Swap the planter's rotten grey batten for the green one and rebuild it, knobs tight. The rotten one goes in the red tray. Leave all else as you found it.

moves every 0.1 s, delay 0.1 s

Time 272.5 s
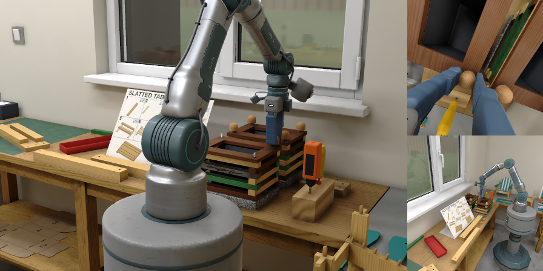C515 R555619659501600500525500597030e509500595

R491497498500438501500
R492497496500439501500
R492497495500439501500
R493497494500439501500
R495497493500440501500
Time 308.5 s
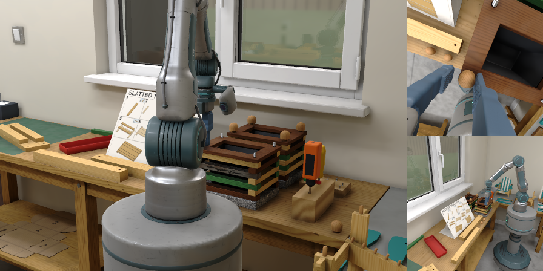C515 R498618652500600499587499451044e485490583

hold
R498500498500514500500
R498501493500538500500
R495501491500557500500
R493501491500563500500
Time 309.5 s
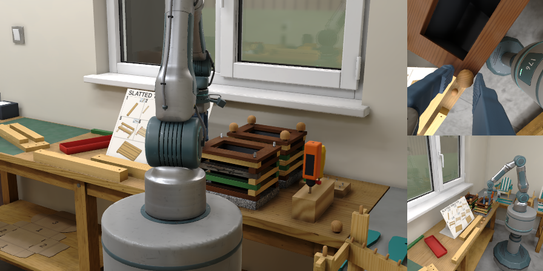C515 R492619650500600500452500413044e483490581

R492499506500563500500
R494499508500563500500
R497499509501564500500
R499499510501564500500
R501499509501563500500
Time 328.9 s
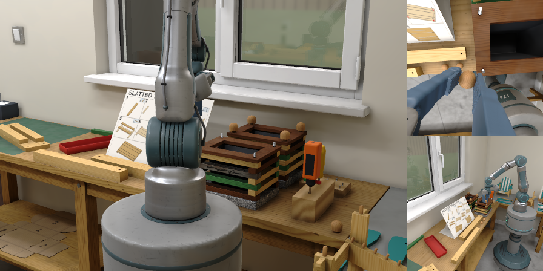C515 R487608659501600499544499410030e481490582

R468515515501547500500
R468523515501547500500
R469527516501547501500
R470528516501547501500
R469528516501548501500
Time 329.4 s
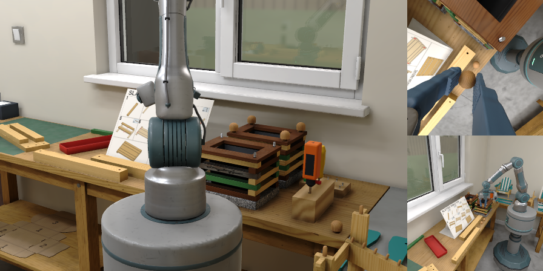C515 R471619667501600499463499407029e475495596

R469527516501548500500
R469527516501547500500
R469527516501547500500
R469528515501547501500
R470528515502547501500
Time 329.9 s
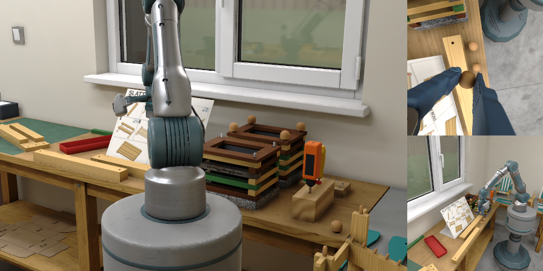C515 R455633676501600499406500465029e467505610

R470528515502547500500
R470528516501546500500
R473534514501542500500
R478538512501535500500
R487534507501522500500
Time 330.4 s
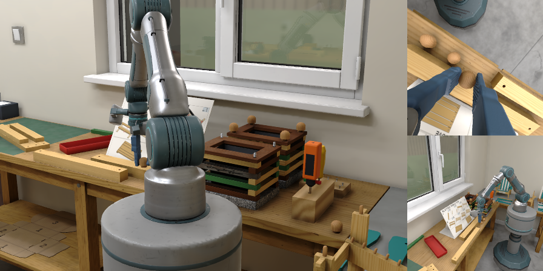C515 R440650684500600499409501541029e458518623

R495526502501511501500
R499518499
R500513498
R500506499
R501502499
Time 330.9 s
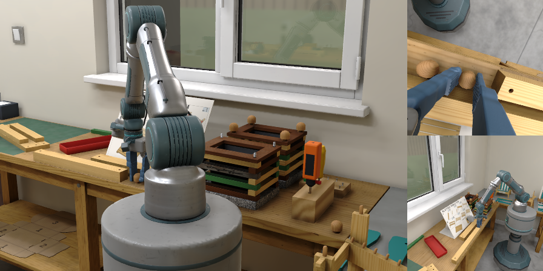C515 R437661686500600500416500555030e456523628

hold
hold
R501502499500500500510
hold
hold
hold
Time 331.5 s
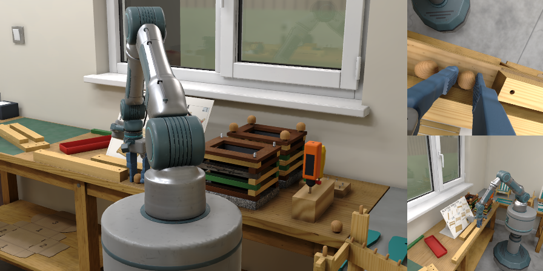C515 R437662686500600500416500555040e456524628

R500495499
R499491500
R499482500
R499471500
R504461497501497500500
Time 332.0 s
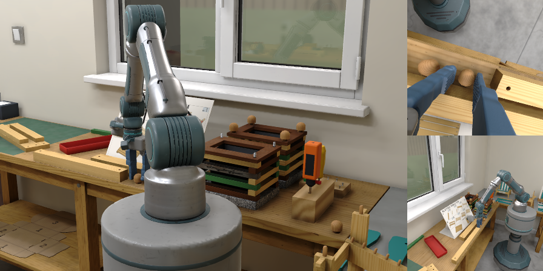C515 R437656686500600500416500555040e456520626

R512457492500493500500
R522457486500488501503
R530459480500483501500
R536461477500479501505
R537461475500478501500
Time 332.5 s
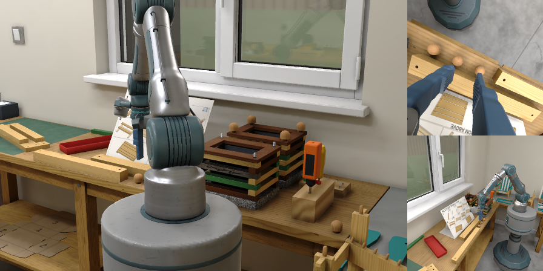C515 R450633678498600501405498530045e465505611

R537461476500478501500
R537462476500479501500
R538463475499478501504
R538463475499478501500
R540467473499477501500
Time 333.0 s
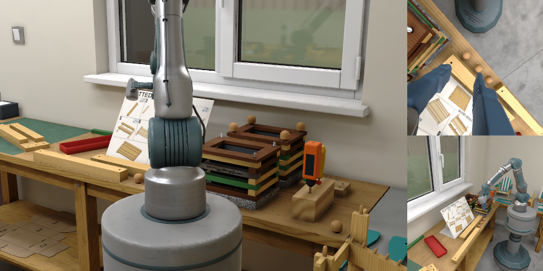C515 R468615665495600501400496491049e476494591

R543475472499475502500
R547485470498473502500
R549493469498472501500
R549499468499472501500
R548501467499471501500
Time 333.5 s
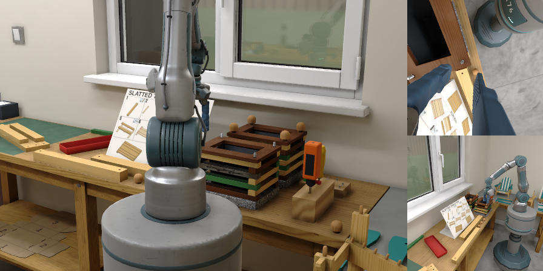C515 R489610651493600497413492450049e483489577

R549501467498471500500
R549501468498472500500
R542505473498476500500
R530512480498483500500
R517513489498490499500
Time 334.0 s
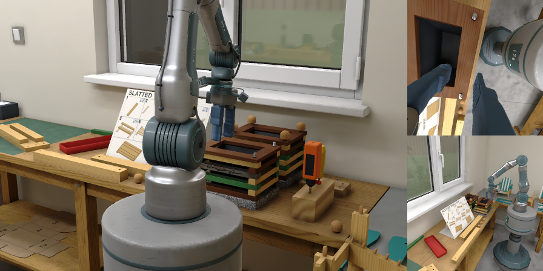C515 R510612637493599493443490419049e488488573

hold
R501501498
hold
hold
R500510500
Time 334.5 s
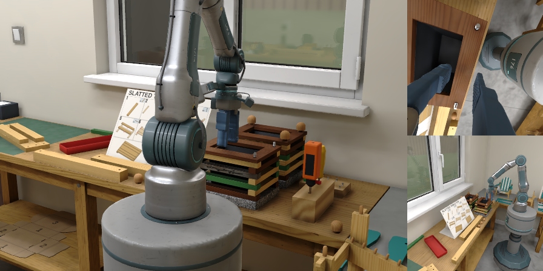C515 R512614636494599491446489417049e488489575

R501520500
R501522501
R502516502
R501508501
hold
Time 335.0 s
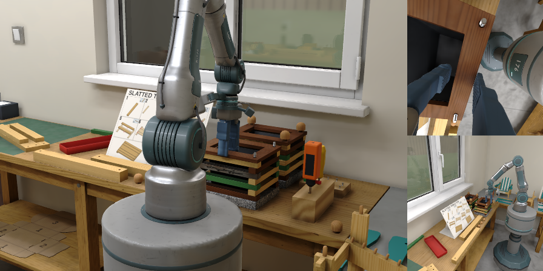C515 R513623637494599491446489417049e491491581

hold
R499499499501500500478
hold
hold
hold
hold
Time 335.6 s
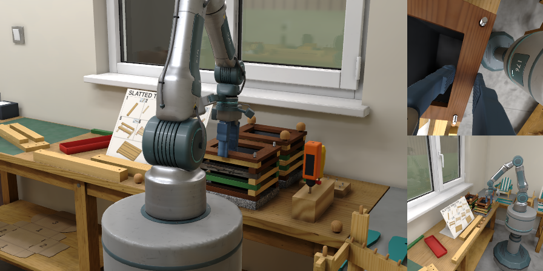C515 R513623637494599492446490417039e491491581

hold
R500497499
R500488499
R500478500
R499471499
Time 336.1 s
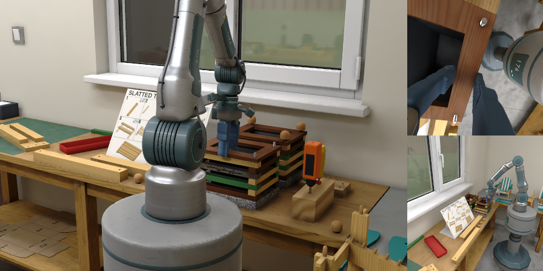C515 R513619637494599491446489417039e490490578

R502468499
R515468498
R531469496
R544470495
R550472494
